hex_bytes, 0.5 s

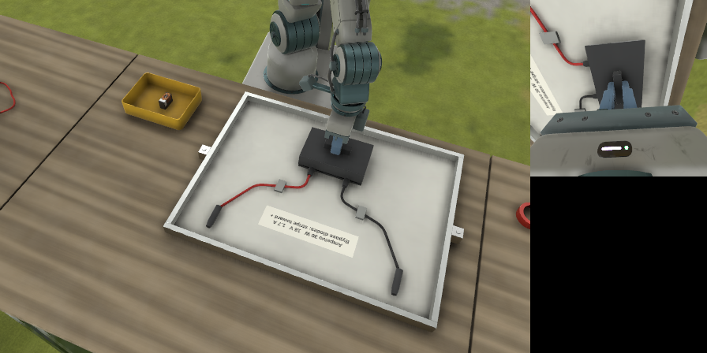R 171 728 615, 0 100 -1, 37 1 93, 13. Camera 782, 1 81 59, 100 -2 0

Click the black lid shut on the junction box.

7FD7E38DE7F17F7802FFF
